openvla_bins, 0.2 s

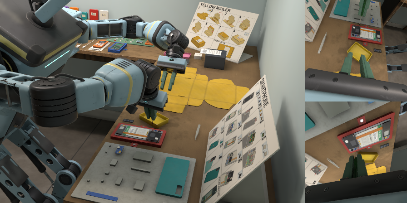R -4 48 1100, 8 62 78, -92 -25 29, 8. L 54 -57 1261, -24 93 -27, -95 -18 24, 20. Base. Camera 676, 4 -88 -48

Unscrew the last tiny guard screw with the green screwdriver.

129 127 128 134 91 70 0 128 128 128 128 128 128 47 128 128 128
